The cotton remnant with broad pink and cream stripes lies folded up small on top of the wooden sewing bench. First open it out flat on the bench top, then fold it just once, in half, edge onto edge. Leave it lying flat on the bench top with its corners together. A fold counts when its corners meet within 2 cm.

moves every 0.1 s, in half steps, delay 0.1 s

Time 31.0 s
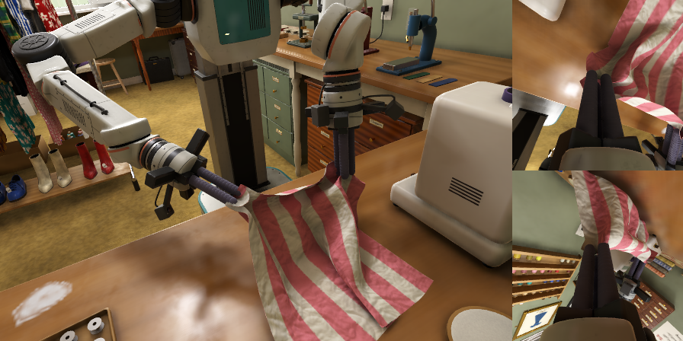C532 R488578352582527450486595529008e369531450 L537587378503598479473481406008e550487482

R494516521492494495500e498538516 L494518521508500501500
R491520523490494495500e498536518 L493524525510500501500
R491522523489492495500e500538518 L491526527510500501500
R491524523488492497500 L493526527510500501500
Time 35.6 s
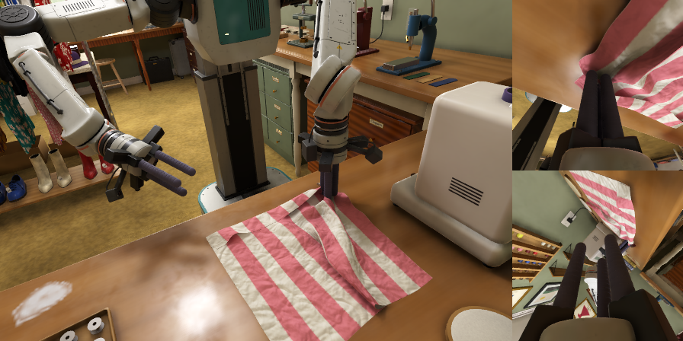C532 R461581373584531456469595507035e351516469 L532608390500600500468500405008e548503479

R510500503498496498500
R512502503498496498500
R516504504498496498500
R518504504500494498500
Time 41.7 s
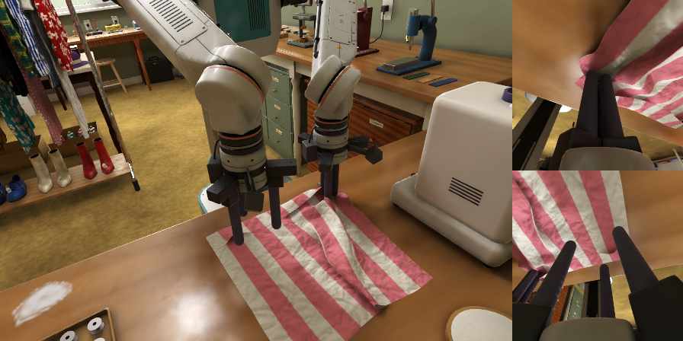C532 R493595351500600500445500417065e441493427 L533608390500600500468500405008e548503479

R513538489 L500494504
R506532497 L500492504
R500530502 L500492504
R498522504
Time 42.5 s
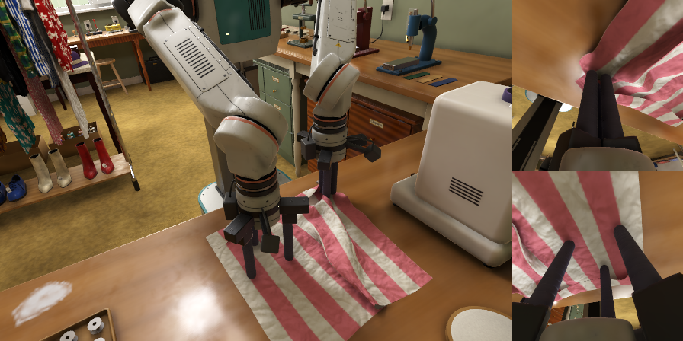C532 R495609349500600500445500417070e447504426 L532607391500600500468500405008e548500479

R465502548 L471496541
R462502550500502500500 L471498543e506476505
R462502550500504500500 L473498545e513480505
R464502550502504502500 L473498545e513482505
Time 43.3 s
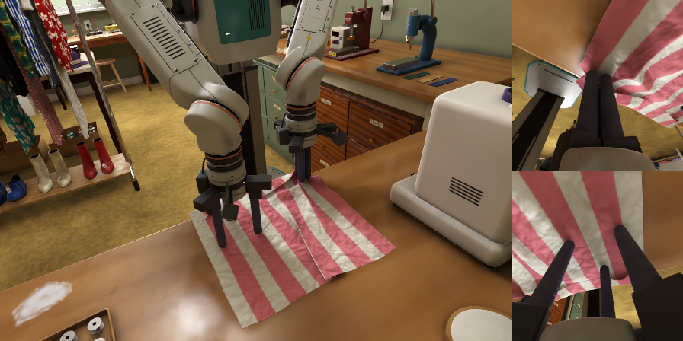C532 R481609368500600499441500419070e429485428 L519607409500600500468500405008e550484483

R469502541 L478496536500500500532e502490504
R481502528 L485492527e508496503
R490502515 L492486517
L501472508
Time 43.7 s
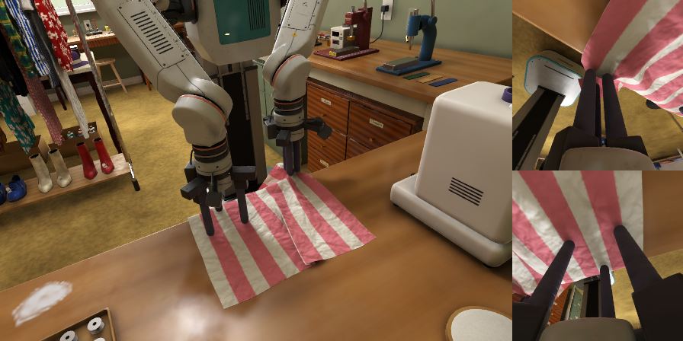C532 R475609376500600499439499421070e423480430 L514607416501600500468500405025e549480484

L508462505
L512450503
L514446504
L510464503
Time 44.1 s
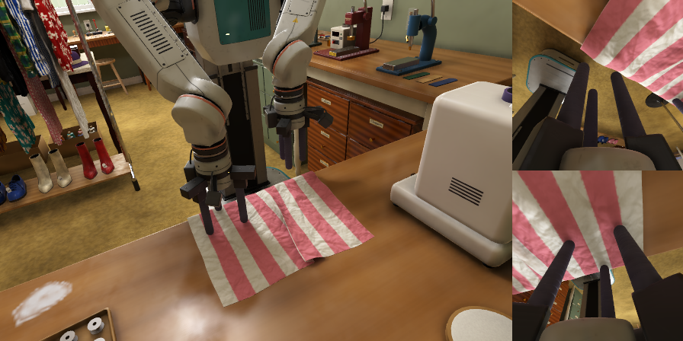C532 R475609376500600500439500420070e423480430 L515599417500600499468500405040e550474487

hold
hold
hold
hold
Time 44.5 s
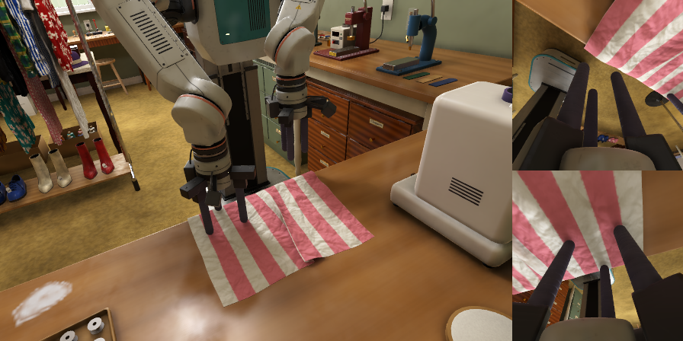C532 R475609376500600500439500421070e422480430 L516595417500600500468500405040e551471488

hold
L502498500
hold
L502498500
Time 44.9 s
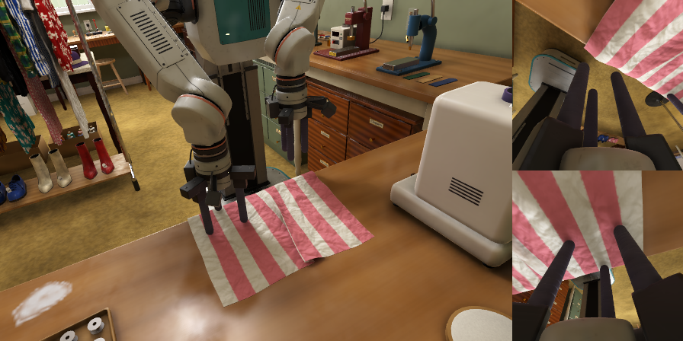C532 R475609376500600500439500421070e423480430 L516595417500600500468500405040e551471488

hold
hold
hold
hold
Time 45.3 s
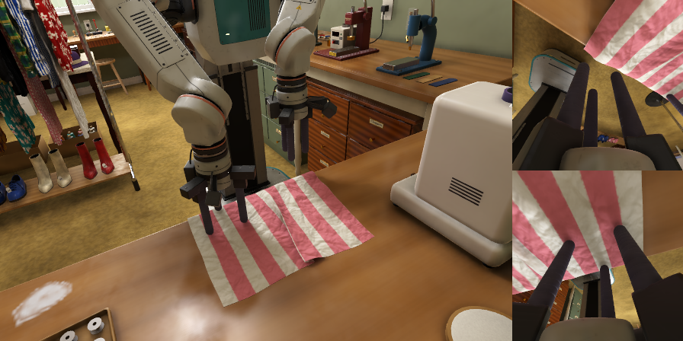C532 R475609376500600500439500421070e423480430 L516595417500600500468500405040e551471488

hold
hold
hold
hold
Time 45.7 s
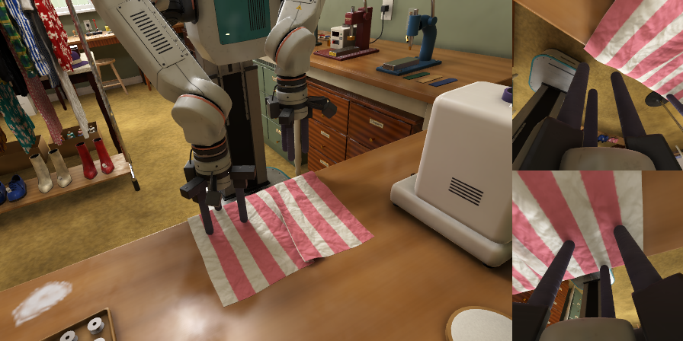C532 R475609376500600500439500421070e423480430 L516595417500600500468500405040e551471488

hold
hold
hold
hold
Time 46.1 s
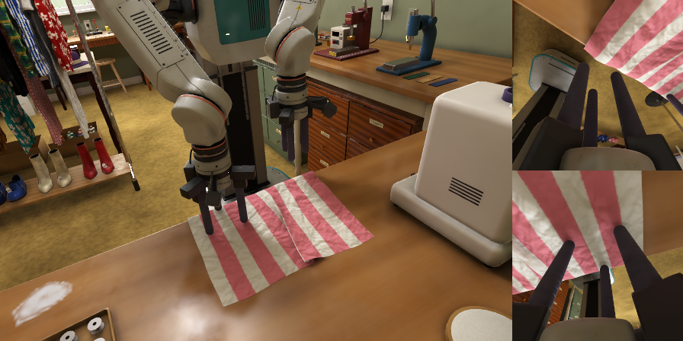C532 R475609376500600500439500421070e423480430 L516595417500600500468500405040e551471488

hold
hold
hold
hold
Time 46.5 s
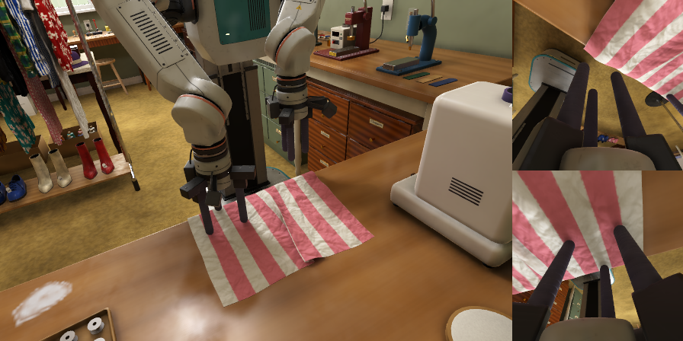C532 R475609376500600500439500421070e423480430 L516595417500600500468500405040e551471488

hold
L502506480490514495507
L505516456483528490514e485524486
L506520448479532488500e481526486
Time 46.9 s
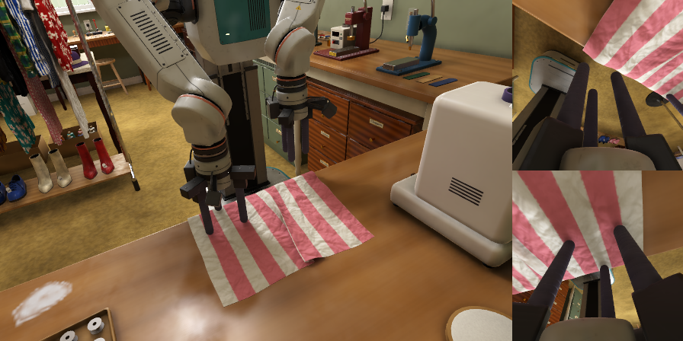C532 R475609376500600500439500421070e423480430 L517596413503600495461497408050e549473487

L505520450477530485503e487526487
L504520460481526488500e502532486
L505522470487520493500e511536487
L506524481492510497500e509536489
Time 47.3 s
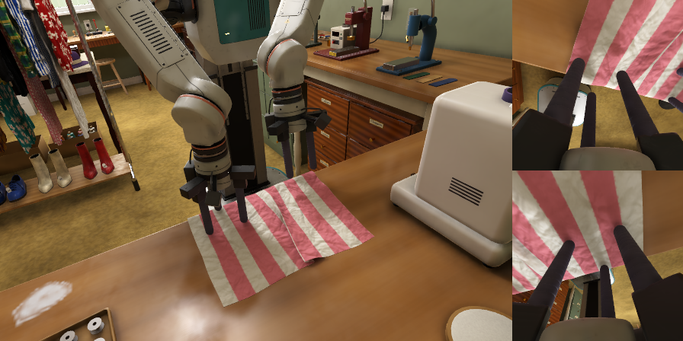C532 R475609376500600500439500421070e423480430 L517600404509598482444490418058e548477485

L505524490496502500500e501530490
L502524496e497526492
L502520496e499526492
L504510498
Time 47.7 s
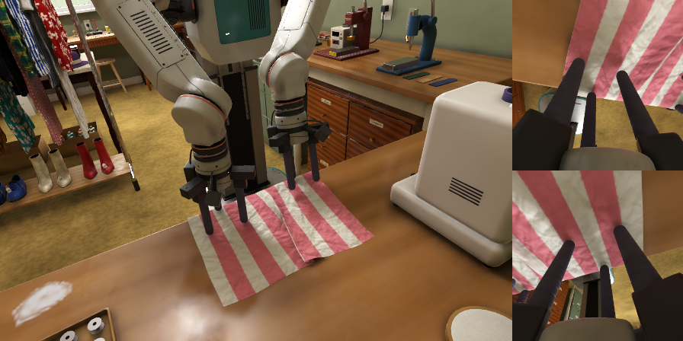C532 R475609376500600500439500421070e423480430 L518607401509597478440488421058e549483483

hold
hold
hold
L500498502
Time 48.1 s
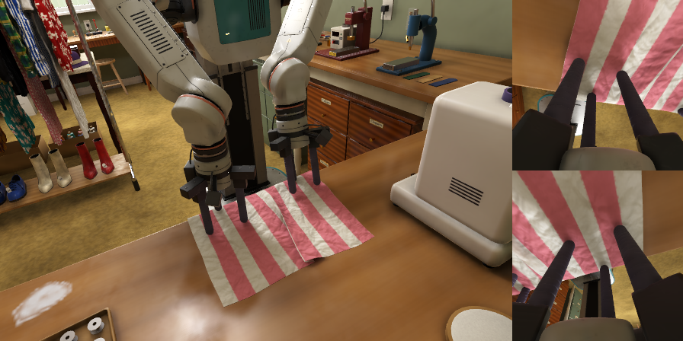C532 R475609376500600500439500421070e423480430 L519607400509597478440488421058e549484483

hold
L500500502
R500504500 L504502500
R505504489 L513500491500496500500
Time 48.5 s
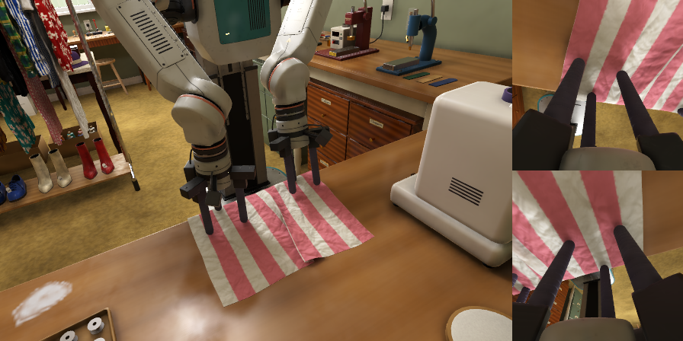C532 R475609376500600500439500421070e423480430 L519608400509597478440488421058e549484483

R511504475 L524500482500494500500
R516504464 L533498473500492500500
R521504458500502500500 L536496468500490500500
R523504454 L536496462498492500500
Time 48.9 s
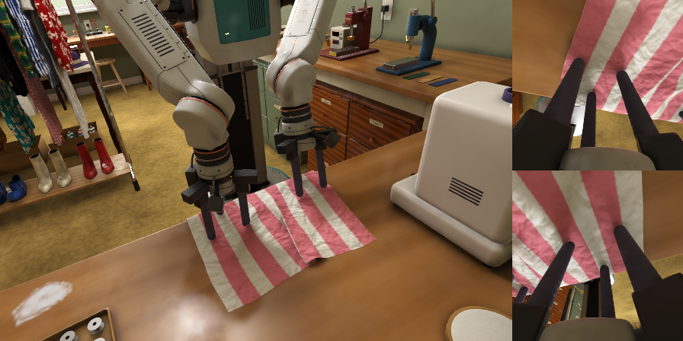C532 R477609371500600500439500421070e425483429 L523608397510597479443488418058e550487482

R523504452 L537494460498494500500
R524504450 L537494458500494500500
R524502450 L533498455
R523502452 L529502455498498500500
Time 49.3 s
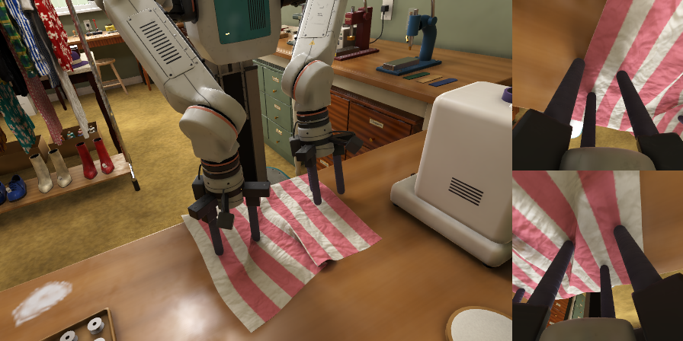C532 R482609360500600500439500421070e432490426 L531607387512597479448488415058e551494481

R523504456 L527504457498498500500
R522504462 L522502462
R517502470 L517504470
R512502479 L512504479
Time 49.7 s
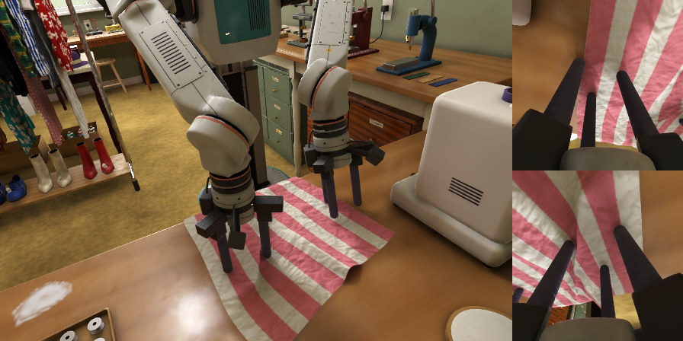C532 R487609350500600500439500421070e440500425 L537608377511597480449488415058e549506479

R507504487 L509502489
hold
hold
hold
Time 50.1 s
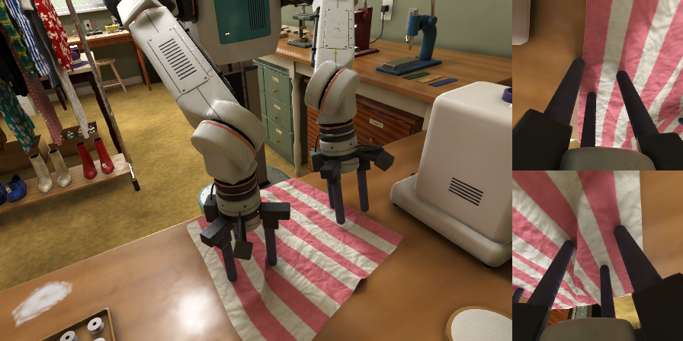C532 R488609347500600500439500421070e444504426 L539608374511597479449488415058e547511478

L500500504
hold
hold
hold
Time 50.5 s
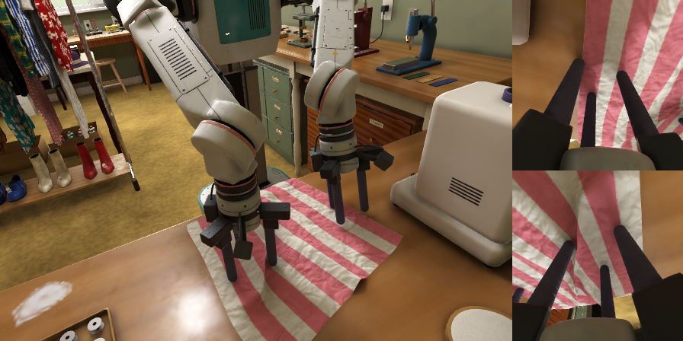C532 R488609347500600500439500421070e444504426 L539608374511597479449488415057e546511479

hold
L490478517502498500490
L474462533506496503500
L452468551511490507491
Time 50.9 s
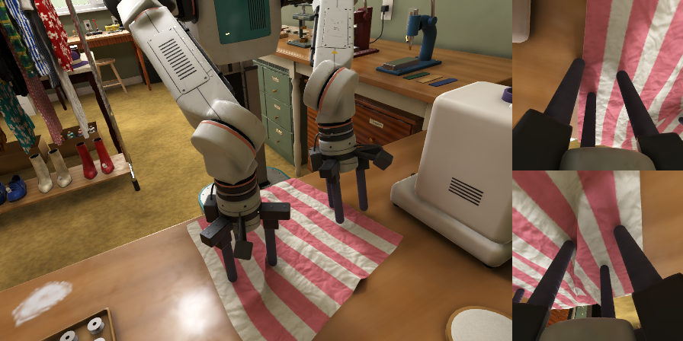C532 R488609347500600500439500421070e444504426 L537605375511597480450488414058e548505479

L432490567517488510500
L428498571519488512500
L432500567519488512500e494492501
L444502556515488510500e496504498
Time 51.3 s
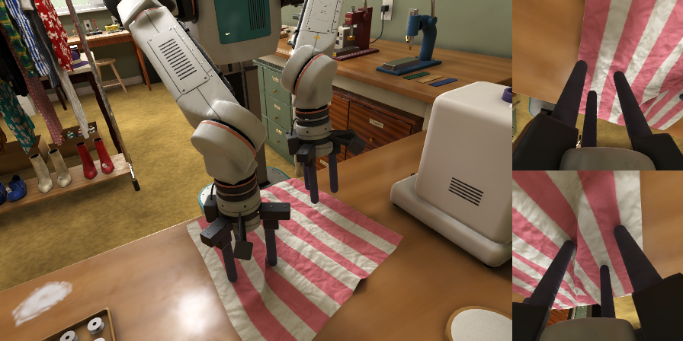C532 R488609347500600500439500421070e444504426 L525603387506599491457494410049e547498479

L457506542511492507500
L473514529508496505500
L484522520
L488526515
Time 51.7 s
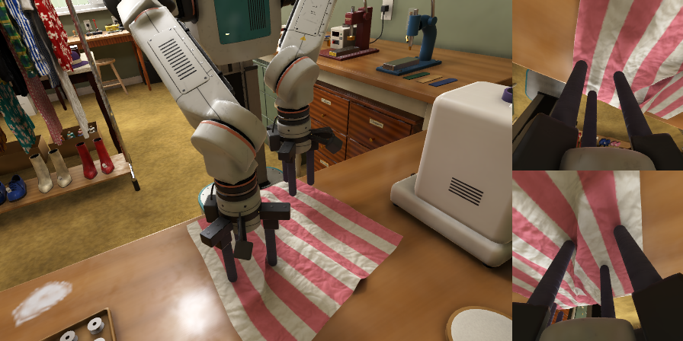C532 R488609347500600500439500421070e444504426 L515605397501600500463500407049e546498479

L491522509
L495510506
L500502504
hold
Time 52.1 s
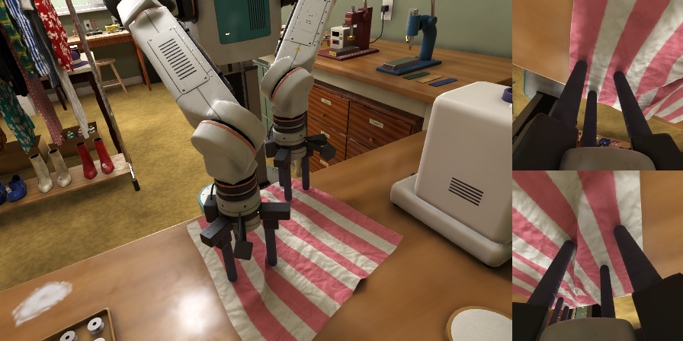C532 R488609347500600500439500421070e444504426 L513609398501600500463500407048e545499479

hold
hold
hold
L500504504
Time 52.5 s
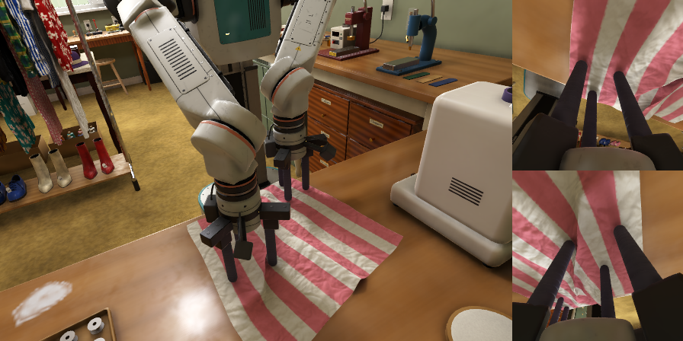C532 R488609347500600500439500421070e444504426 L513609398501600500463500407049e545499479

hold
L500506504
L504506502
L510506503500502500500
L520506500500504500500
L532506497500506498500
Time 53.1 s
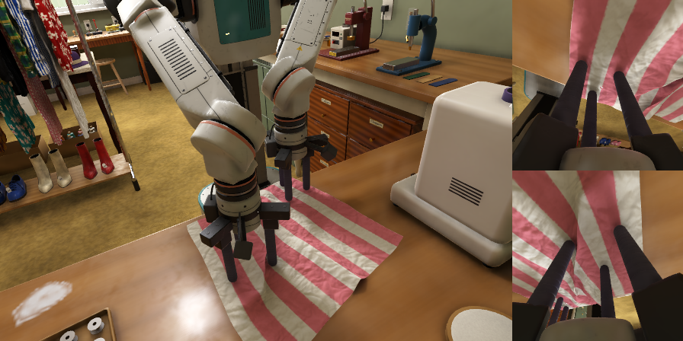C532 R488609347500600500439500421070e444505426 L514609398500600500462500407049e546499479

L539506496500510498500
L543506493500510500500
L547506489498510500500
L546506485498512498500
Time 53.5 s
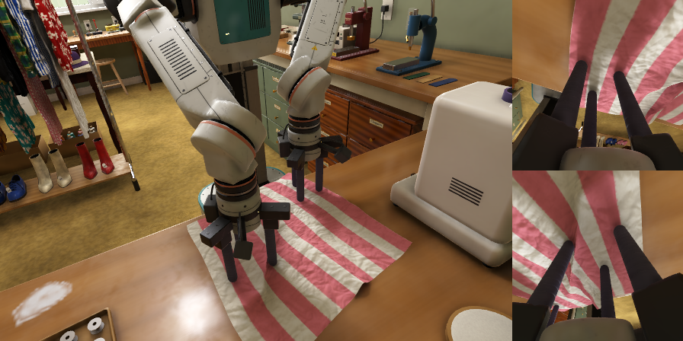C532 R488609347500600500439500421070e444505426 L521609396500600500457500410048e549500479

L542506482500512498500
L540506480500510500500
L539506478498510500500
L534506480498508498500
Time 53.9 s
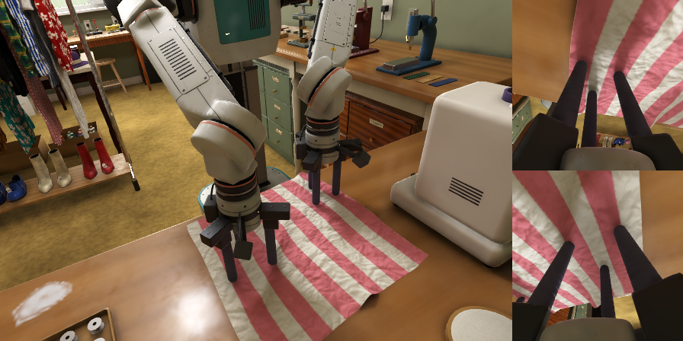C532 R488609347500600500439500421070e444505426 L530609391500600500449500414049e551505479

L526506483500506498500
L520506484
L517508490498502500500
L510508497
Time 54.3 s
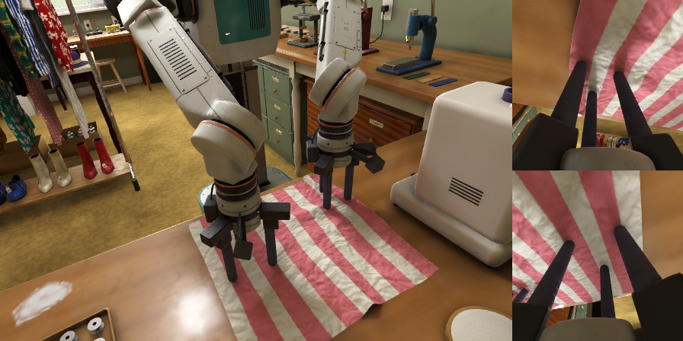C532 R488609347500600500439500421070e444505426 L534609387500600500446500416049e549511479

hold
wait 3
R498504504 L502506504
R496506502 L498506504
R490506499 L492506503
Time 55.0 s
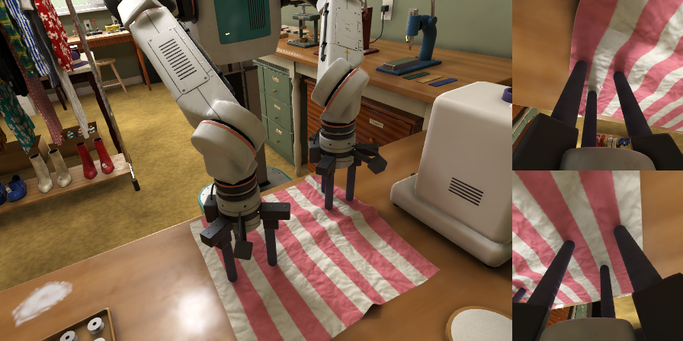C532 R488609347500600500439500421070e444505426 L535609387500600500446500416049e549512479

R484508496 L484508502
R481506494 L479508504
R481508494 L479508506
R484508496 L483508504
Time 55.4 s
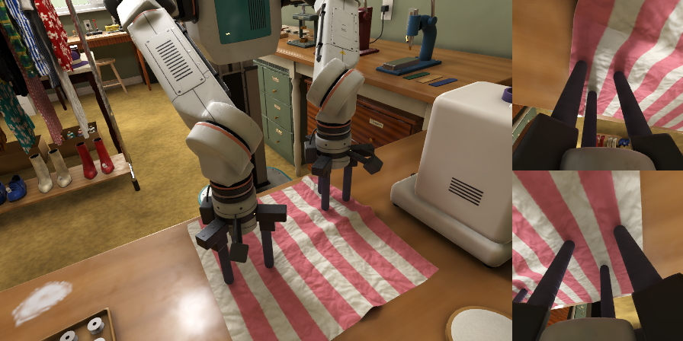C532 R486609345500600500439500421070e444505425 L533609386501600500446500416048e547513479

R488508499 L487508505
hold
R494508501
hold
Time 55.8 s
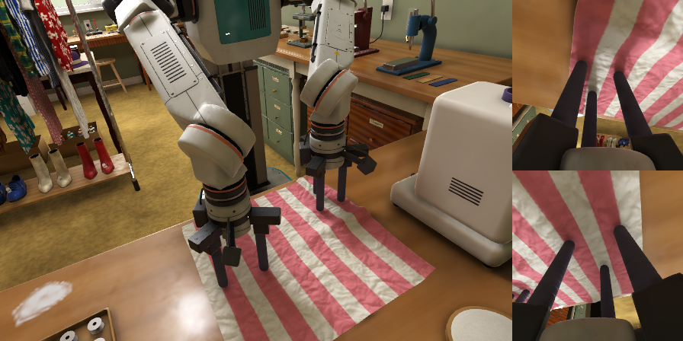C532 R485609344500600500439500421070e443506425 L530609386501600500446500416048e546513478

hold
R493478507 L495478508
R489452511500500500504 L495454510500498500511
R479446526498504500500 L494446515498494500500
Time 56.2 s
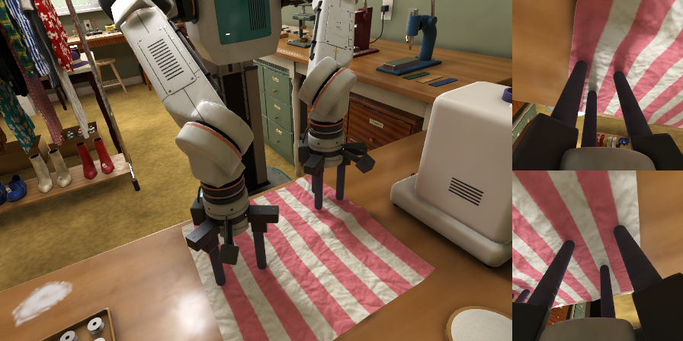C532 R483606344500600500439500421070e442504425 L529606386501600500446500416049e547511479

R469460545500508500500 L491462529500490500500
R460470554500510500504 L490470535500486500509
R456474558500512500500 L486474535500484500500
R451474563502514500500e442448516 L486472537500482502508
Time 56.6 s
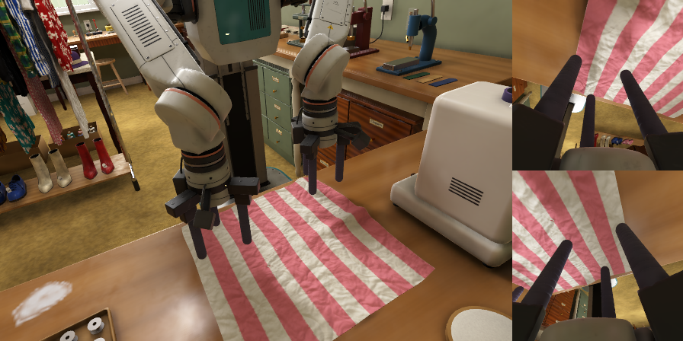C532 R476598353500600499434499425077e431488427 L527598392501600499453500412069e551497480

R449472565502512500500 L486472539502482502500
R451472561502512500504 L486474539502484500504e507468509
R460476552502510502500 L488478533500488500500
R469482541502508502500 L491482523500490502500
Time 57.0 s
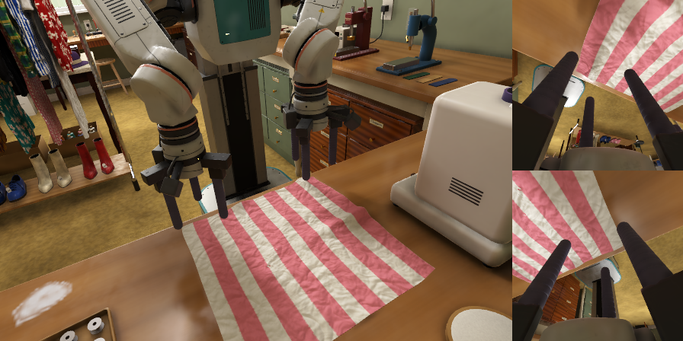C532 R465593366501600499427500432081e417475432 L524593400501600500465500406081e553485483

R483490522 L496490514
R495496508 L499496506502498500500
hold
R500498502 L500500504500500500500
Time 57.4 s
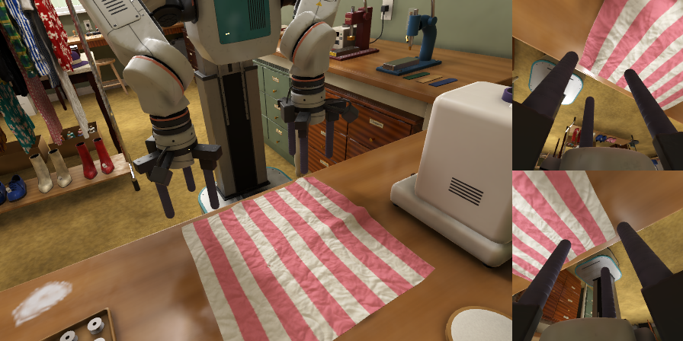C532 R462591370500600500425500433081e414470435 L523591402500600500468500405081e554482484

hold
L502496504
hold
hold
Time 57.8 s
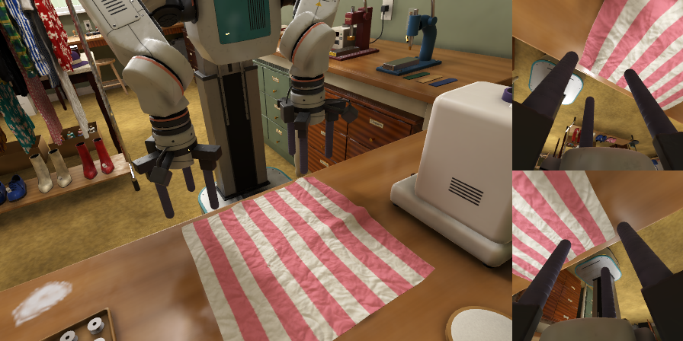C532 R462591370500600500425500433081e414470435 L523591402500600500468500405081e553481484

R512522499 L499524490
R520544498498502500500 L500546480500498500500
R521552496 L500554482
R514542498e516538482 L501542488498498500500
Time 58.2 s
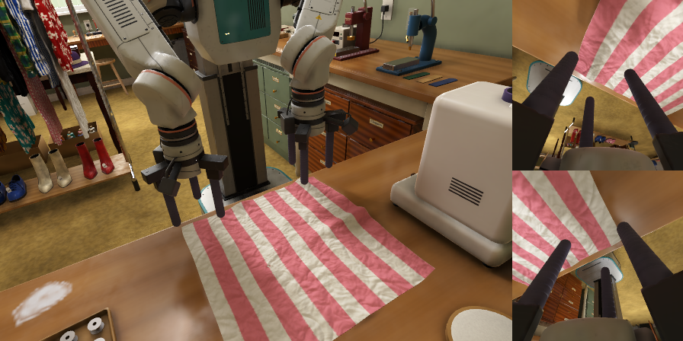C532 R465598370500600500425500434081e417473433 L523598399500600501469501405081e552487482

R508532503e510534485 L498534498
R504528504 L500528502
R502526502 L502526502
R500522502 L502524502
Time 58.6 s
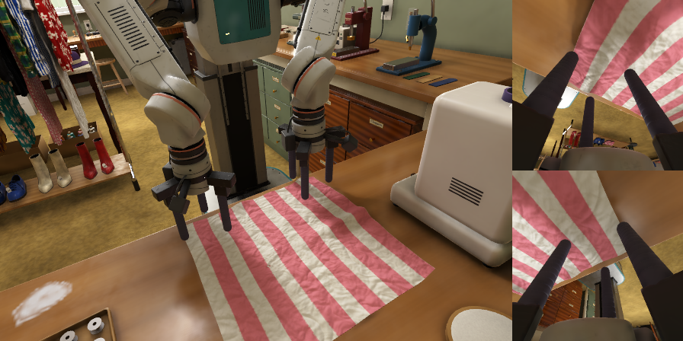C532 R466607369500600500425500434081e420480430 L523607397500600500470500405081e549495480

R500512502 L500514502
hold
hold
hold
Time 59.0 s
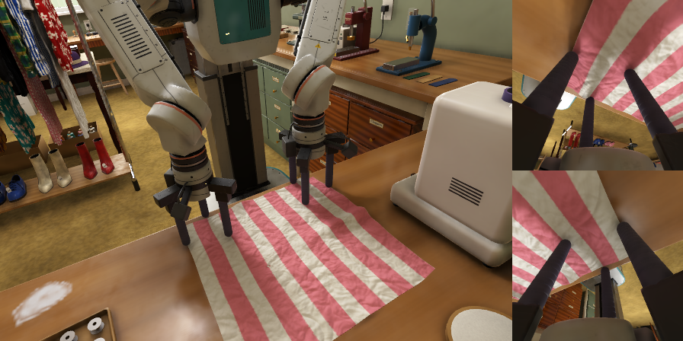C532 R466609369500600500425500434081e420480430 L523609397500600500470500405081e549497480

R502498502 L502498502
R502502502 L502502502
R502504502 L502504504
R500508504 L500506504
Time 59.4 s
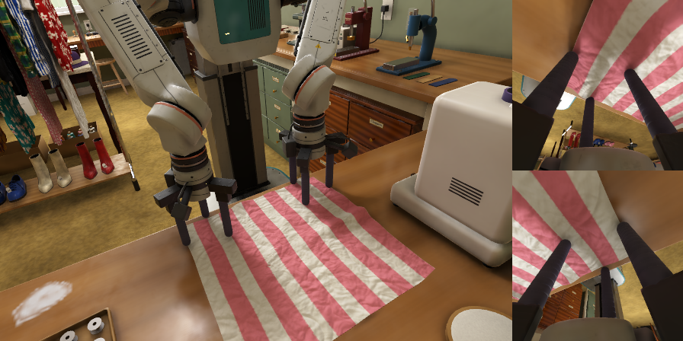C532 R466609369500600500425500434081e421481430 L523609397500600500470500405081e549497480

R500508504500500500490 L500506502500500500490
R504506504 L498506502
R507506507500500500490 L494508499500500500490
R507508507500500500490 L492506499500500500490
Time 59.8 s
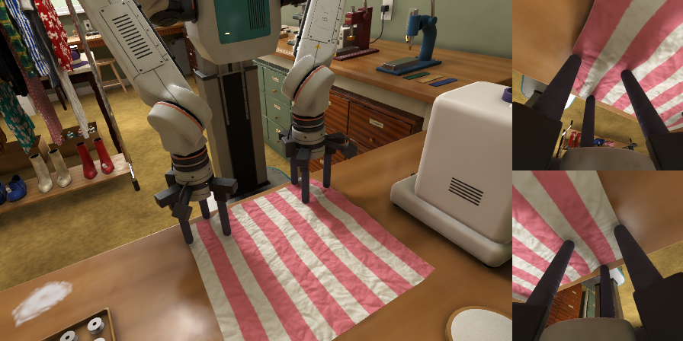C532 R467609369500600500425500434071e421481429 L522609397500600500470500405071e549498480

R507508507500500500490 L492506499500500500490
R509508507500500500490 L492506499500500500490
R509506509 L492506499498500500490
R507506509500500500490 L492506499498500502490
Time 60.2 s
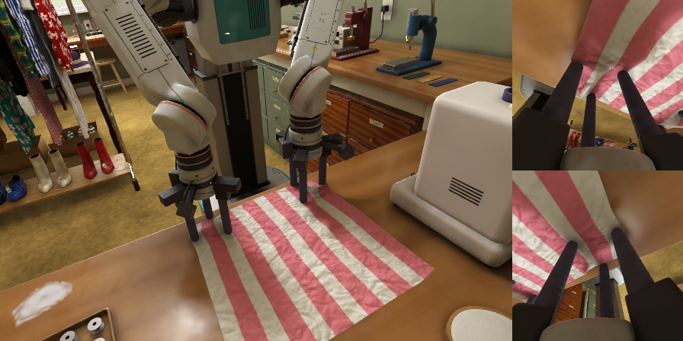C532 R469609370500600500425500434061e422481429 L521609396500600500470500405061e547499479

R509506509500500500490 L490506499500500502490
R509506507500500500490 L490506499500500500490
R507506507500500500490 L490506499500500500490
R507506507500500500490 L490506499500500500490
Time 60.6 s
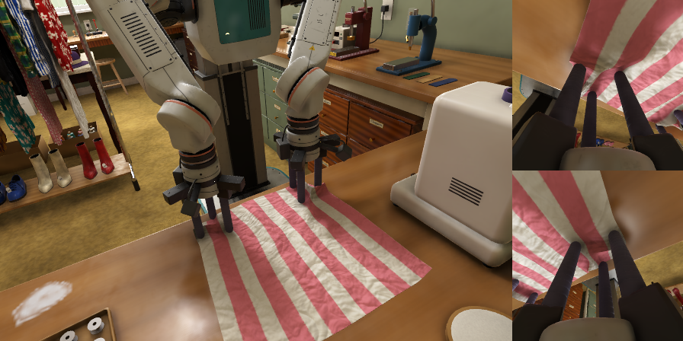C532 R470609371500600500425500434051e423480429 L519609395500600500470500405049e546500479

R509506509500500500490 L492506499498500500490
R509506509500500500490 L492506499498500502490
R509506507500500500490 L494506499500500500490
R509506507500500500490 L492506499500500500490
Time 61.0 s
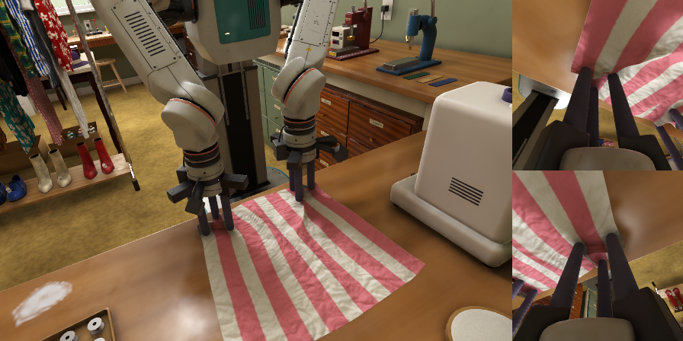C532 R472609372500600500425500434041e424480429 L518609394500600500470500405026e544501479

R507508507500502500490 L492506499500500500490
R503506506500502500490 L494506501500500502490
R502506504500500500490 L498506502500500502494
R500506502500500500490 L500506504500500500494
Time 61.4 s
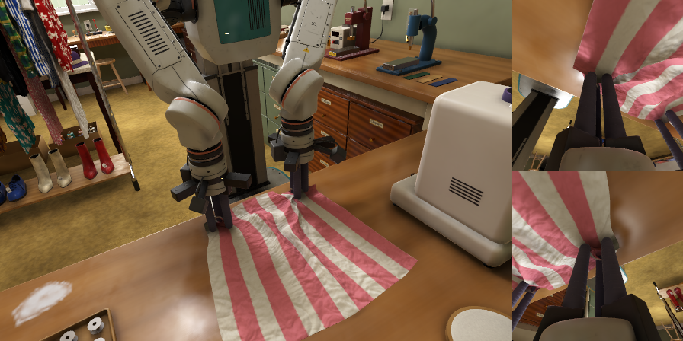C532 R473609373500600499425500434017e425480429 L516609394500600500470500405009e543502479

R500506502500500500492
R498506502500500500493
R498506502500500500494
R498506502500500500495
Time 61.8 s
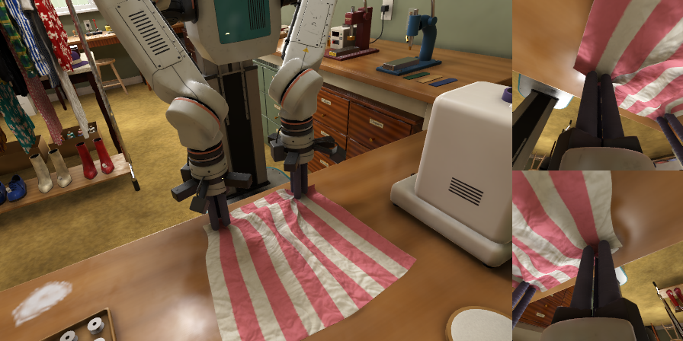C532 R473609373500600500425500434010e425480429 L516609394500600500470500405009e543502479

R498504502500500500495 L500504504
R498488504 L500488504e510502503
R500468504 L503468506e520488504
R503450508500502500500 L511448513498498500500e527464507
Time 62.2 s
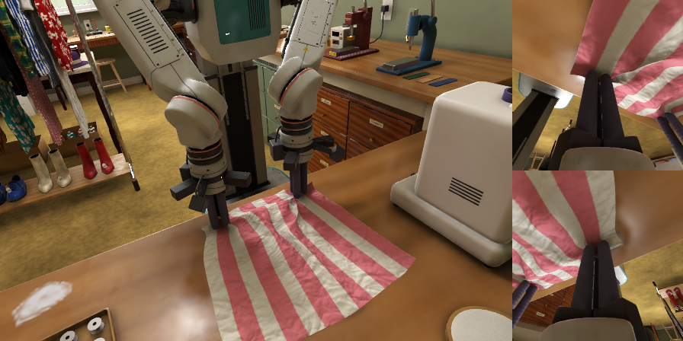C532 R473607373500600500425500434009e425479430 L516608394500600500469500405009e544501479

R508438517500504502500 L518438522496496500500
R514426524500504502500 L529426531496496502500
R515416528502506500500 L536416538496496502500
R508410535502506500500e483450528 L529410545496496500500
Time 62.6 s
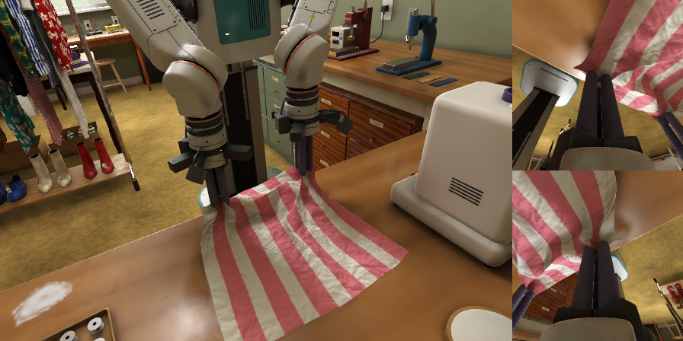C532 R475593376500600499423500436009e423470434 L521593399500600497472497404009e551487482

R497408542e474448533 L513408550498496500500
R487406547e468446539 L495406550e520428538
R479406548e463448544 L483406548500500500500e510434539
R476408550e463452548 L478408550e504436541
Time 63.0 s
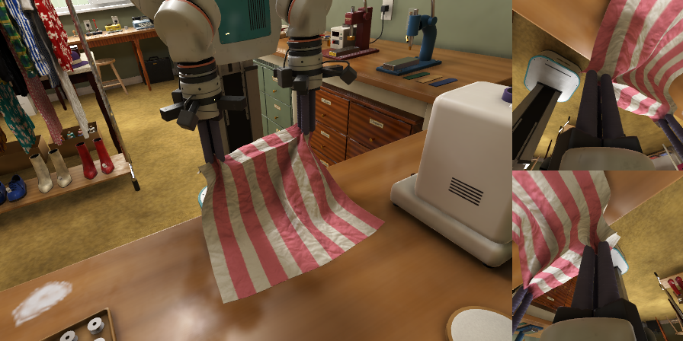C532 R474573385500600499422500437009e417456443 L522573409500600495474495404009e558466492

R476410552e462456550 L476408552500500500500e501440542
R476408550e462458552 L478408550498500500500e501442546
R476414550e464464550 L476416550e499448544
R479452546e472478535 L479454546500500500500e497466530
